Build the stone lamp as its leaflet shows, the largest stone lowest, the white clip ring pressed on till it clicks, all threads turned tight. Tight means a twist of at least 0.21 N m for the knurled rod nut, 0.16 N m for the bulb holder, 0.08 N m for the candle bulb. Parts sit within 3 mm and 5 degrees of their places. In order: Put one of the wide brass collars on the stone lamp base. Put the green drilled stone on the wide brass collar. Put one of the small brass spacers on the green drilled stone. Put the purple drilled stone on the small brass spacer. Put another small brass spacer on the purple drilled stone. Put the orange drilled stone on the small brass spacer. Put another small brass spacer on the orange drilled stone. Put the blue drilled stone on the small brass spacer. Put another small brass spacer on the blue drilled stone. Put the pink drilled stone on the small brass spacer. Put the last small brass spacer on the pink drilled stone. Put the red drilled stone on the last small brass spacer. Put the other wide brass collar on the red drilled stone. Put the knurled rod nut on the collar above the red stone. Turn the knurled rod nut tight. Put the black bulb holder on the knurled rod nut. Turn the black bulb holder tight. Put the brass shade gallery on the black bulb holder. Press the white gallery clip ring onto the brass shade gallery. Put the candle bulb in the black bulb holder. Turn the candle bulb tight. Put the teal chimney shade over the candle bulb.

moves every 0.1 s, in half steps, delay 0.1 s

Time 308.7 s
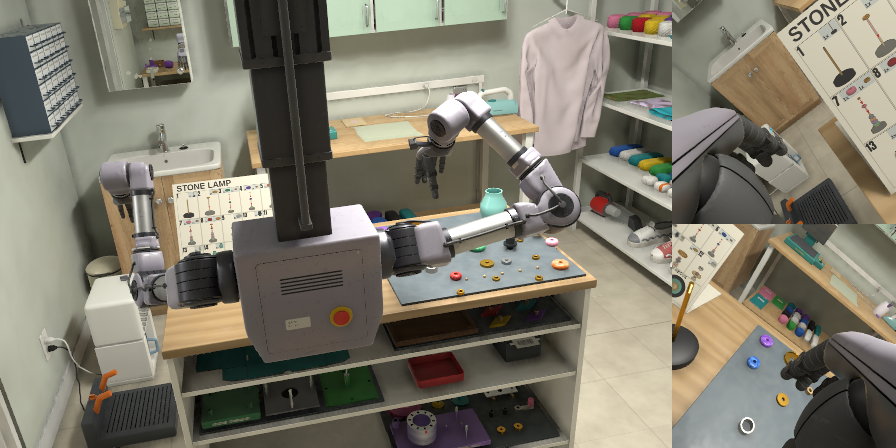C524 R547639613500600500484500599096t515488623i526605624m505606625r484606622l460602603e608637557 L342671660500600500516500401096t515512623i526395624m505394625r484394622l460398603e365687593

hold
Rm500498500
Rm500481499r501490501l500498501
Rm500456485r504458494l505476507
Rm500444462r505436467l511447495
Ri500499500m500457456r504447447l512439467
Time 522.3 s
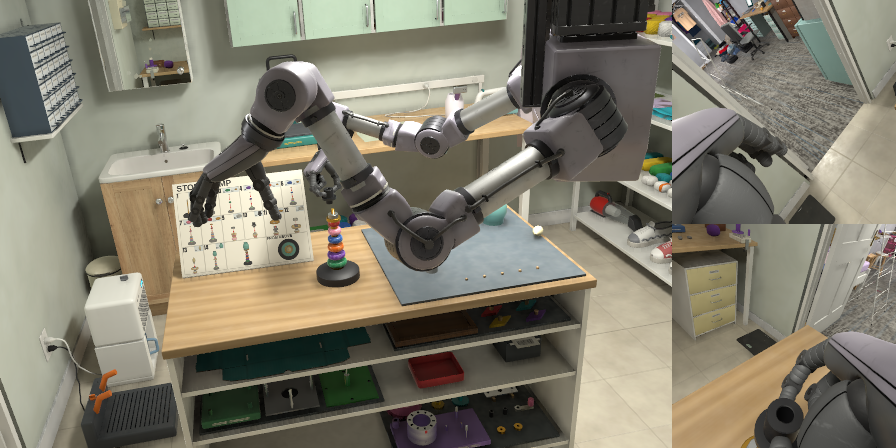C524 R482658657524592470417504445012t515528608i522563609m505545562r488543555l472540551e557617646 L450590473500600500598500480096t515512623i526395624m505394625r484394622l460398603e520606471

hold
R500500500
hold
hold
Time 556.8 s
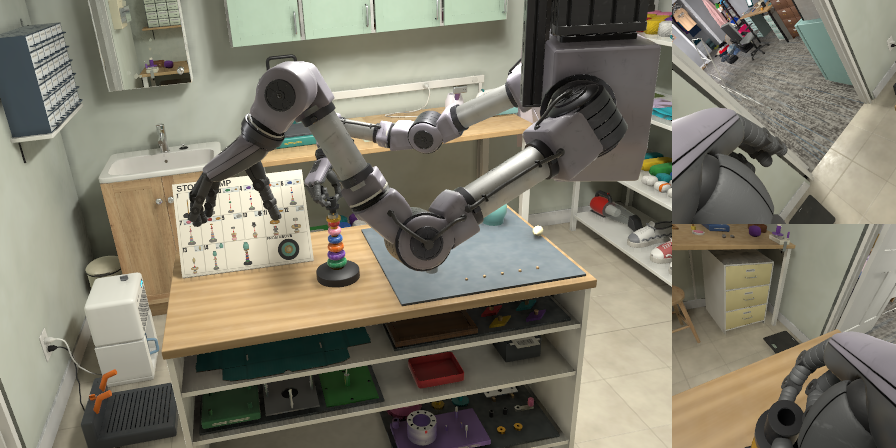C524 R484664656529592476427505432011t514527608i522562609m505544570r489540562l473537556e552612643 L450590473500600500598500480096t515512623i526395624m505394625r484394622l460398603e521606471

R502502504500554500500t504520492i499481489m500500497r500500497l500500498
R504502505501570502500i499481488m500500497l500501498
R504502505500578500500m500500497r500501497l500501498
R506502504498580501500m500500497l500501498
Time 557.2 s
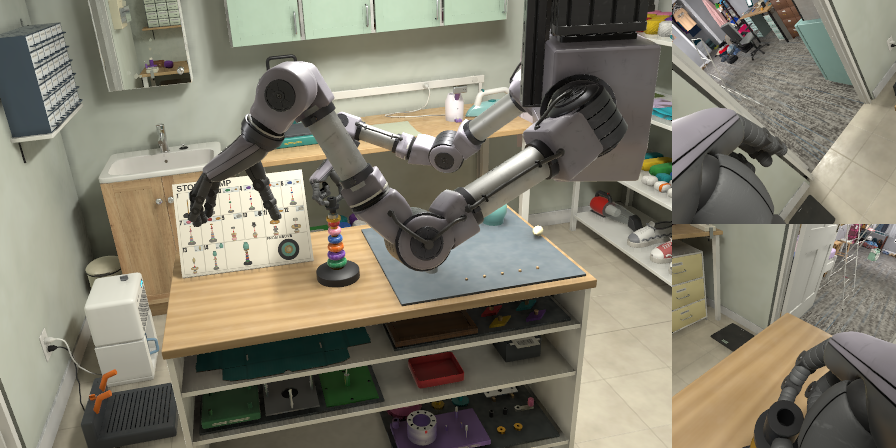C524 R484664656516593467406505467010t514528608i522562610m505544566r489540559l473538554e566627645 L450590473500600500598500480096t515512623i526395624m505394625r484394622l460398603e521606471

R506502504498580501500
R505502502500580500500m500501498r500501499l500501498
R505502502500580500500
R507502501500576500500
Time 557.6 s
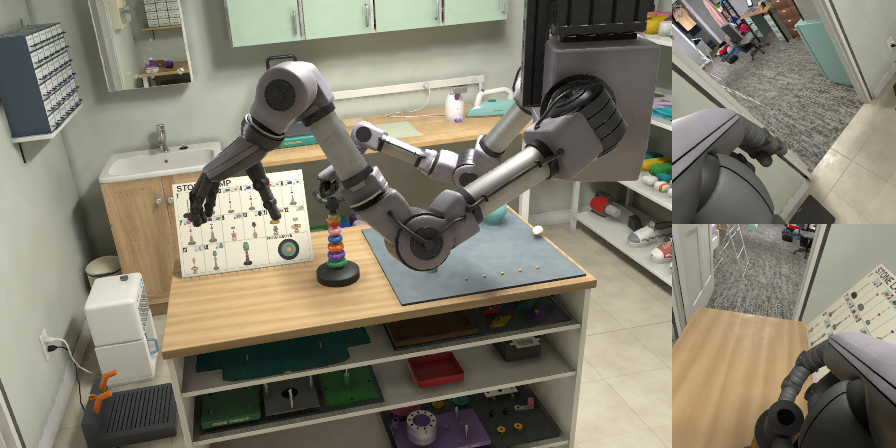C524 R484664656495593463403505525010t514528608i522562610m505544563r488541557l473539551e581640641 L450590473500600500598500480096t515512623i526395624m505394625r484394622l460398603e520606471

R504502500500562500500r500501499l500501500
R504502500500548500500
R504502500500526500500
hold
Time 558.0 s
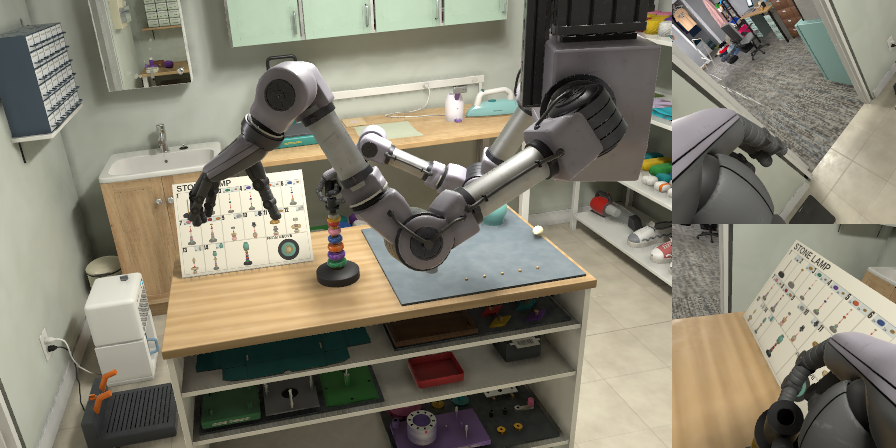C524 R484664656480592468422505562011t514528608i522562610m505545563r488543556l472540551e585646630 L450590473500600500598500480096t515512623i526395624m505394625r484394622l460398603e520606471

hold
R504502500502530499500
R506502499500556500500
R505502497500544500500
